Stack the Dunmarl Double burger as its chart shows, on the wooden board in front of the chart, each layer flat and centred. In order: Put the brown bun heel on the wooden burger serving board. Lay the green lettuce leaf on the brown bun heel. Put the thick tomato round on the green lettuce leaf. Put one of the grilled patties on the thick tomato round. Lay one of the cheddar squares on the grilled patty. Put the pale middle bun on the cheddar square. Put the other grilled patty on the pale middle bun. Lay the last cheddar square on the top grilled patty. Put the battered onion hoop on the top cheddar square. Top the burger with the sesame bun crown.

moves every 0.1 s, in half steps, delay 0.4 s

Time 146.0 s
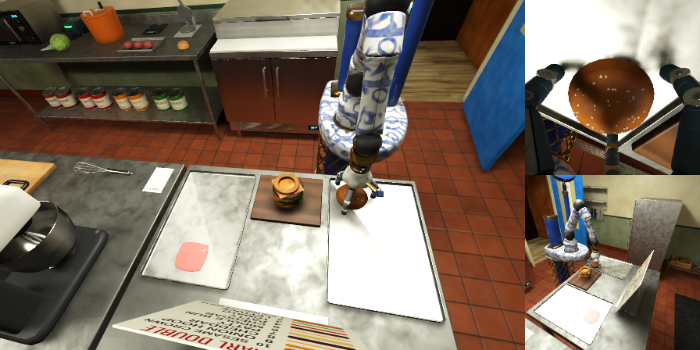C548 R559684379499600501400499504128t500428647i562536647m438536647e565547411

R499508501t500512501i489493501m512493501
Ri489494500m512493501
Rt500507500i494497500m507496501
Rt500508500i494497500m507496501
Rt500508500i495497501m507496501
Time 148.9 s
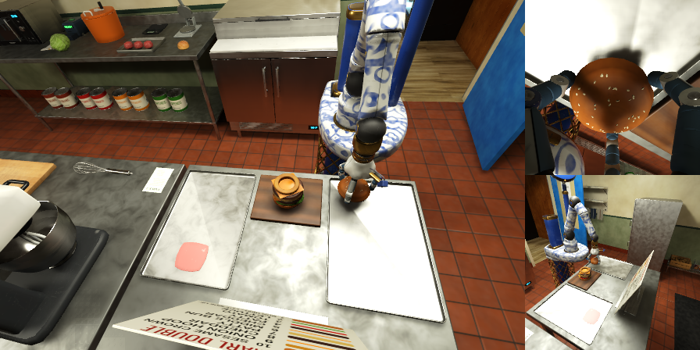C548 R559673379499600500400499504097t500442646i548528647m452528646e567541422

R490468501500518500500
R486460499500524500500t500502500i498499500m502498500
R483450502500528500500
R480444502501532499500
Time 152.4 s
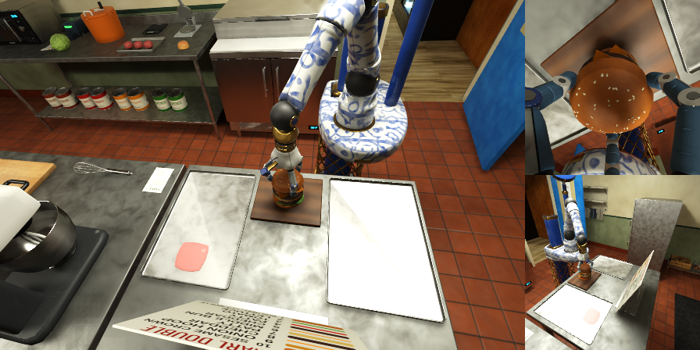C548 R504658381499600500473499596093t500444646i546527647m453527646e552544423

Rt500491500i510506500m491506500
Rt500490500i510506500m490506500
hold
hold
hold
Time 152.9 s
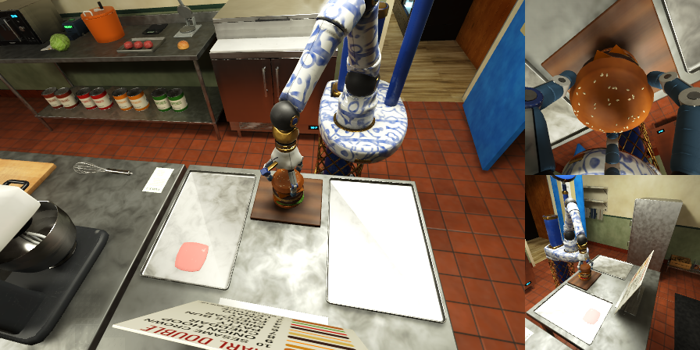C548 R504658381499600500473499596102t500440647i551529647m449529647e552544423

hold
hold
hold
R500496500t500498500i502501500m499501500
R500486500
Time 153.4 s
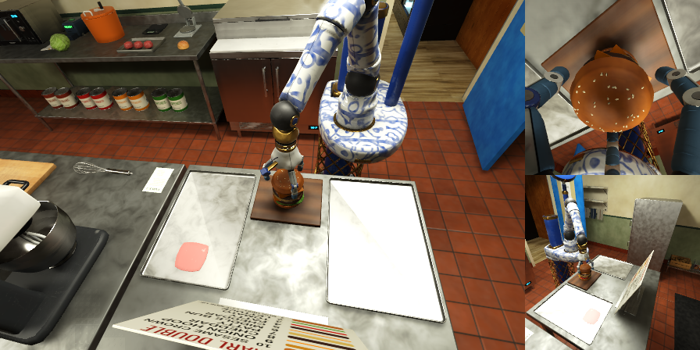C548 R504658381499600500473499596117t500433647i557533647m442533647e552544423

R501470501
R501452501
R507440507
R517430519
R527426527
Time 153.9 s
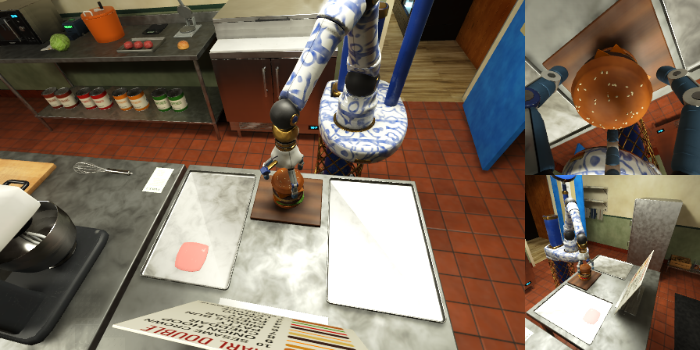C548 R504655381499600500473499596120t500431647i559534647m441534647e553543424

R530426530
R528432528
R526442525
R520454519
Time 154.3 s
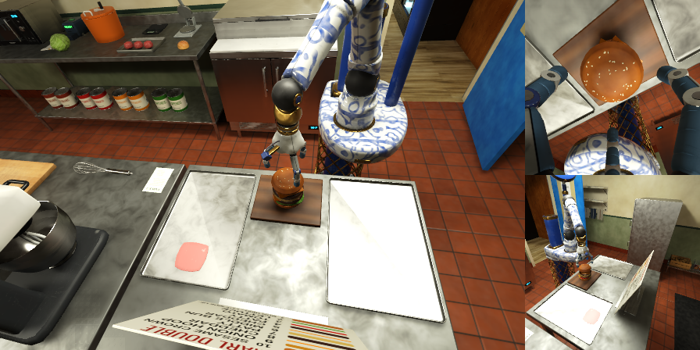C548 R507641385499600500473500596120t500431647i559534647m441534647e560538433

R514468512
R507482507
hold
R501498501
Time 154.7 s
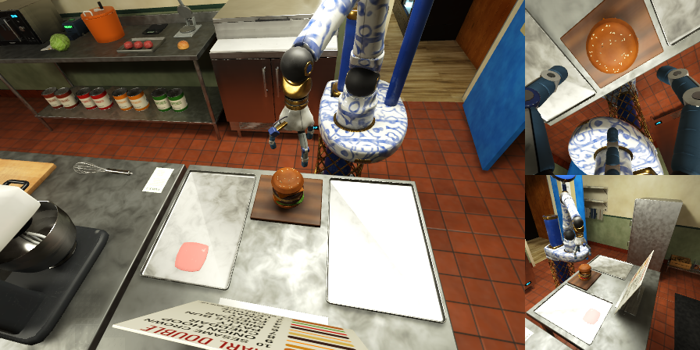C548 R513628390499600500473500596120t500431647i559534647m441534647e567535444

hold
hold
hold
hold
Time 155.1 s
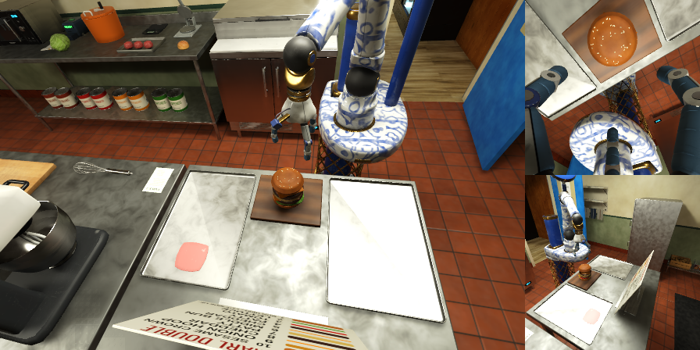C548 R514625391499600500473499596120t500431647i559534647m441534647e568535445

hold
hold
hold
hold
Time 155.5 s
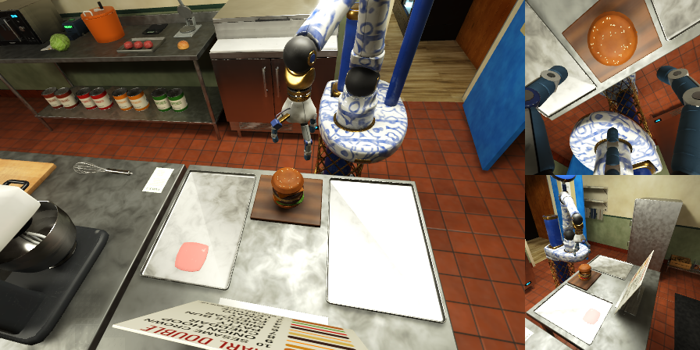C548 R514625391499600500473499596120t500431647i559534647m441534647e568535445

hold
hold
hold
hold
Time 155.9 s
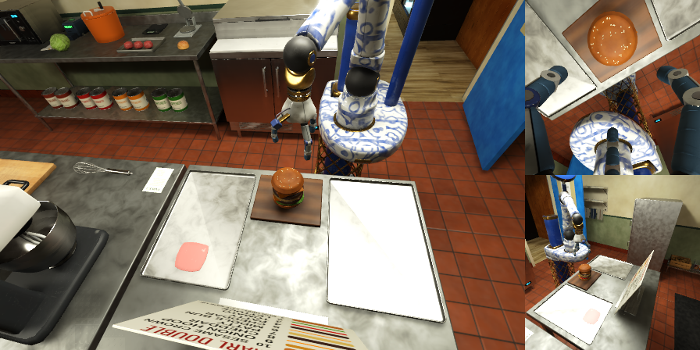C548 R514625391499600500473499596120t500431647i559534647m441534647e568535445

done
